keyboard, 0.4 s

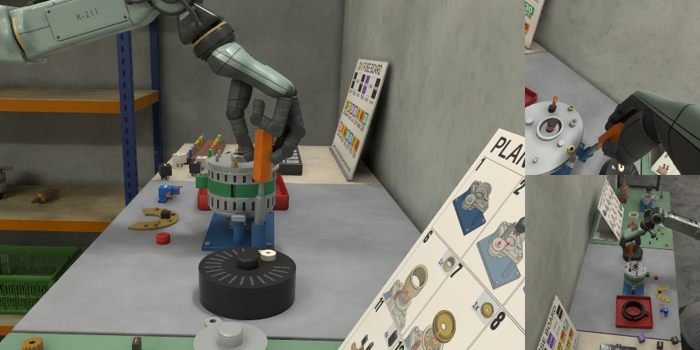R 2 152 748, 0 100 0, 100 0 -2, 19, tips 19 38 148, 30 74 150, 8 77 149, -14 52 68. Base. Camera 323, 0 25 97, 100 -2 0

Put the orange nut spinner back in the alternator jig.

> f2 x15
